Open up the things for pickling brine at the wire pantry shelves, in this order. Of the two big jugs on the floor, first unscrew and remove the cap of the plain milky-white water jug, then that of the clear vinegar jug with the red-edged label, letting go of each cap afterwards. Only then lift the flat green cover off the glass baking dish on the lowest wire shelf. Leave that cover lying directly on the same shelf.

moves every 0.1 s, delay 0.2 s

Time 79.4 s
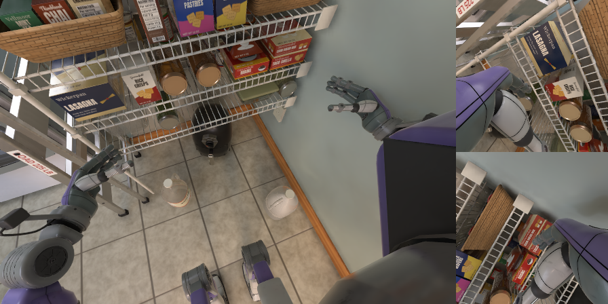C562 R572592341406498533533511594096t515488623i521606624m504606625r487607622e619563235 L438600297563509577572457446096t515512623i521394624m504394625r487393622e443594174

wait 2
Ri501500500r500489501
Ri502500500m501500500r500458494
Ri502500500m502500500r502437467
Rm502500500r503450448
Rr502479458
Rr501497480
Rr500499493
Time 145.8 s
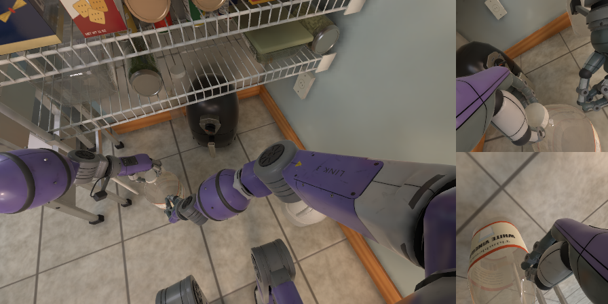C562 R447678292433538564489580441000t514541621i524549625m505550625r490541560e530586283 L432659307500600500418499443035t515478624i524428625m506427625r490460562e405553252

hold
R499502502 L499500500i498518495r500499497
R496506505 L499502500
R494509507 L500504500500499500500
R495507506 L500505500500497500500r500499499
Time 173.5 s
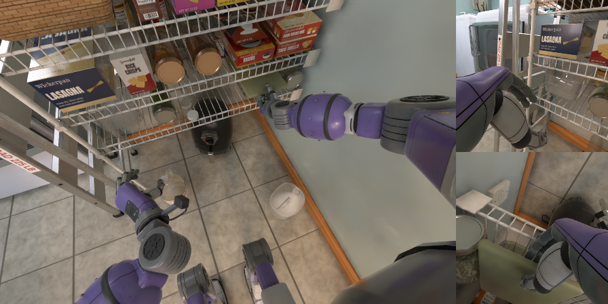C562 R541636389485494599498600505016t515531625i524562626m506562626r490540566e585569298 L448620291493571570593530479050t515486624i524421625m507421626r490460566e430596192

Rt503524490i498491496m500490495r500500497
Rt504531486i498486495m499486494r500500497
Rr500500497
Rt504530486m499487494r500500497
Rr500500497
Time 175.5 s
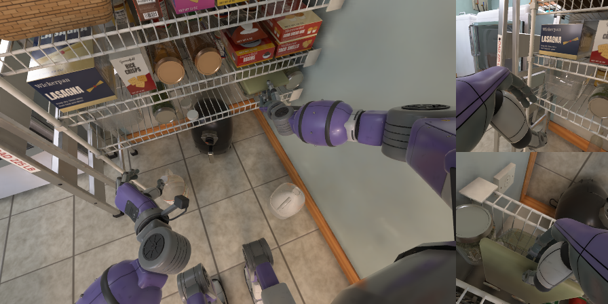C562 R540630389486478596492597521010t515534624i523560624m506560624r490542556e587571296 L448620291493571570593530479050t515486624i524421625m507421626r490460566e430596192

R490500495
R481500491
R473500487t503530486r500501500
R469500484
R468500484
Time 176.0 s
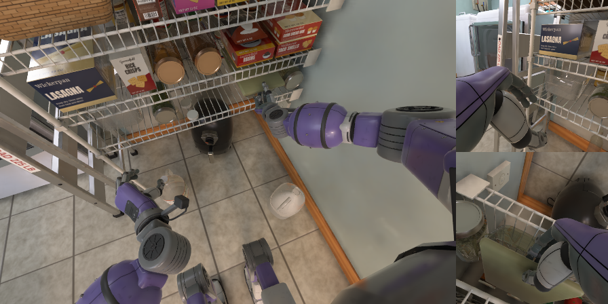C562 R533630385486478597492597521010t515534624i523560624m506560624r490542556e584573296 L449620291493571570593530479050t515486624i524421625m507421626r490460566e430596192

R467501483
R468501484
R467500483
R468500484
R469501484e479507501
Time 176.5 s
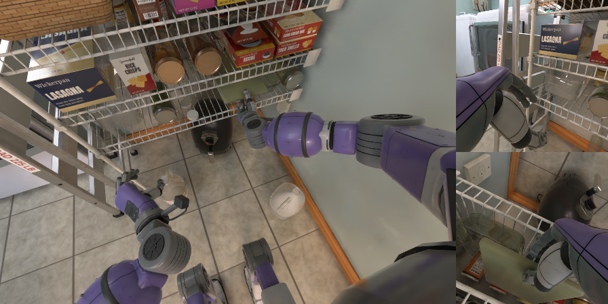C562 R515630376486478596492597521010t515534624i523560624m506560624r490543556e576578295 L449620291493571570593530479050t515486624i524421625m507421626r490460566e430596192

R469501484
R472505487500501500500
R479513489
R488519493499500500500
R495523497
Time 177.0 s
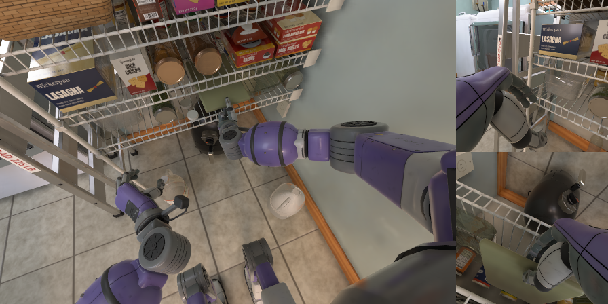C562 R500633368487478597493598521010t515534624i523560624m506560624r490543556e564583294 L449620291493571570593530479050t515486624i524421625m507421626r490460566e430596192

R499523500499500500500
R500522500498500499500
R501518500498500499500
R501513500498500500500
R500508500498500500500
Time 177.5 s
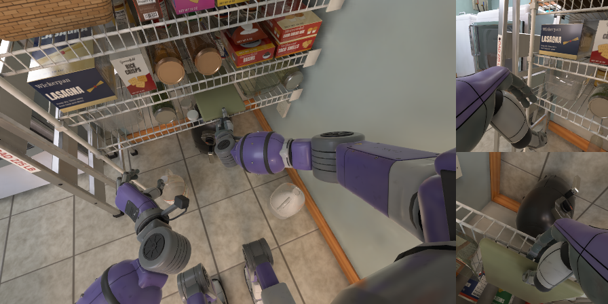C562 R498646367487482597494598518010t515534624i523560624m506560624r490543556e557587291 L448620291493571570593530479050t515486624i524421625m507421626r490460566e430596192

R500505499498500499500
R500503500
hold
hold
hold
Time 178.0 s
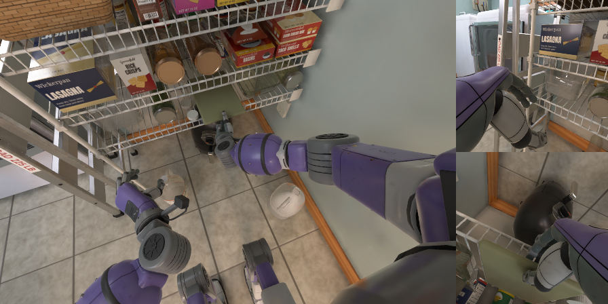C562 R499649368486485598495599515010t515534624i523559624m506560624r490543556e556587291 L448620291493571570593530479050t515486624i524421625m507421626r490460566e430596192

Rt501516494i499494498m500493497
Rt500499500i500499500m500499500
Ri500501500m500501500
R500500500500500500500t500499500i500502500m500502500
Rt500500499i500503500m500502500
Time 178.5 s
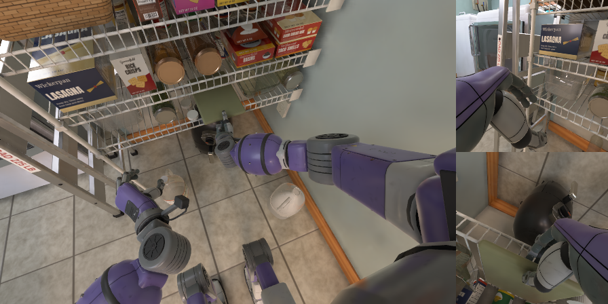C562 R499649368486485598495599515014t514531624i523560624m506560624r490543556e556587291 L448620291493571570593530479050t515486624i524421625m507421626r490460566e430596192

Rt500499499i500503500m500503500
Rt500492500i500507501m500507501r500498504
Ri501506501r500499505
Rt501495501r500499505
Rr500499505
R501500497499500500500r500499505
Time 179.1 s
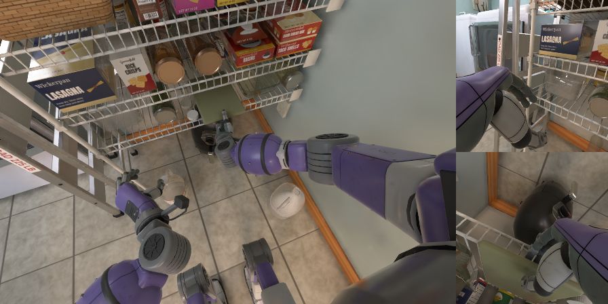C562 R499649368486485598495599515029t514524624i523568625m506568625r490542560e556587291 L448620291493571570593530479050t515486624i524421625m507421626r490460566e430596192

R503500492498500499500r500499504
R505500487497500499500i500501500
R507499482496500499500
R507497482493500497500
R506494487489500495500
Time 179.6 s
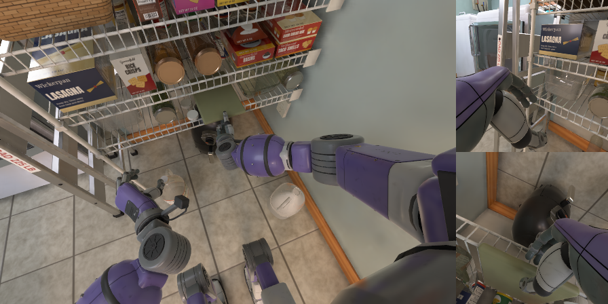C562 R500649363486488598496599511030t515524624i524569625m506569625r490540566e561587290 L448620291493571570593530479050t515486624i524421625m507421626r490460566e430596192

R503491494486500495500
R500489499484500494500
R498488503483500493500
R499487504482501493500e498482520
R498489503484500495500
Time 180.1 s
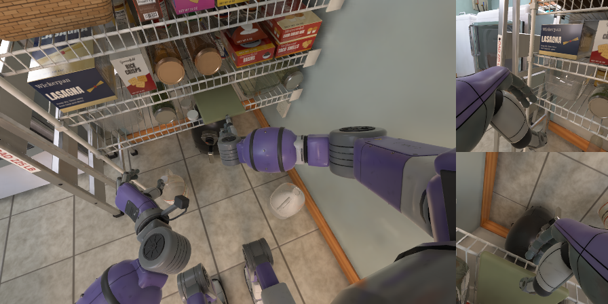C562 R502646358486514598506599487030t515524624i524569625m506569625r490540566e566581296 L448620291493571570593530479050t515486624i524421625m507421626r490460566e430596192

R498491503488500496500
R499494503493500497500
R499497501497500499500
R500500500
hold
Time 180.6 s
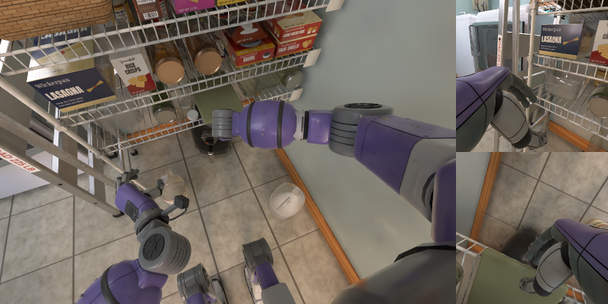C562 R502642359488536592513593466030t515524624i524569625m506569625r490540566e565576301 L449620291493571570593530479050t515486624i524421625m507421626r490460566e430596192

hold
R499500503
R498500506
R497500509
R496500511
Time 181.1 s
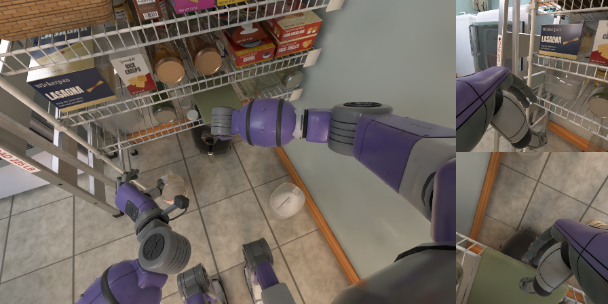C562 R501642360488536592513593465030t515524624i524569625m506569625r490540566e564576302 L449620291493571570593530479050t515486624i524421625m507421626r490460566e430596192

R496499510
R496499509
R496500509
R496500509
R497500510
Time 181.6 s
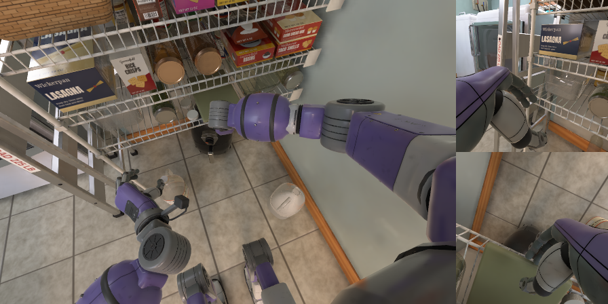C562 R499642366488536592513593465030t515524624i524569625m506569625r490540566e560575303 L448620291493571570593530479050t515486624i524421625m507421626r490460566e430596192

R497500509
R497500507
R498500505
hold
R500500501
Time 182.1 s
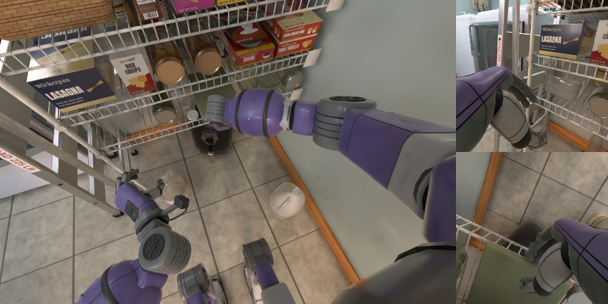C562 R497642370488536592513593465030t515524624i524569625m506569625r490540566e557574304 L449620291493571570593530479050t515486624i524421625m507421626r490460566e430596192

Rm501501500
hold
R500500498t500497500i500503500m500504500
R503500491t500491500i500509500m500509500
R507500483t500486500i500514500m500513500
R511497474t500483500i500516500m500516500
R513493467t500488500
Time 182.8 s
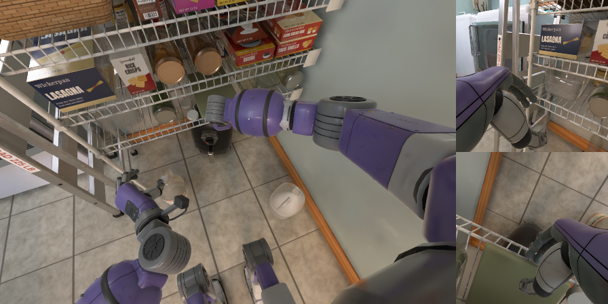C562 R499642366488537592513593465047t515516624i524578625m506578625r490540566e560575303 L449620291493571570593530479050t515486624i524421625m507421626r490460566e430596192

R513489464
R513484467
R510485474
R507488482
R504494491
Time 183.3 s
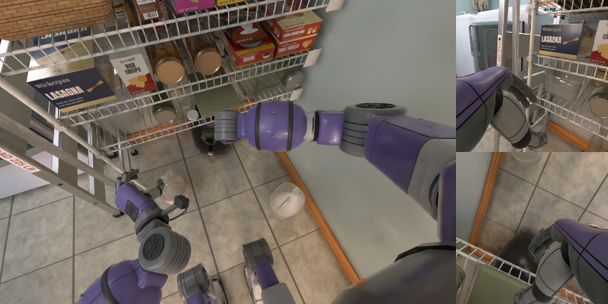C562 R505636350488536592513593465070t515504624i524589625m506589625r490540566e573575300 L448620291493571570593530479050t515486624i524421625m507421626r490460566e430596192

R501498498
hold
R499500500
hold
hold
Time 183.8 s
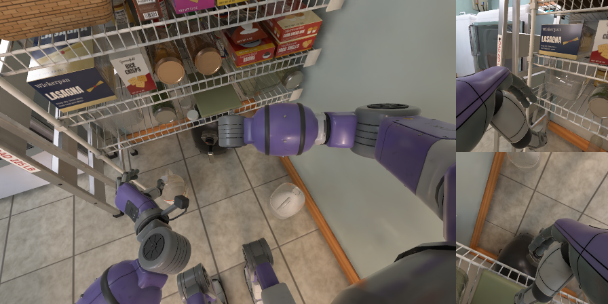C562 R507633347488536592513593465070t515504624i524589625m506589625r490540566e575574299 L449620291493571570593530479050t515486624i524421625m507421626r490460566e430596192

hold
hold
hold
hold
hold
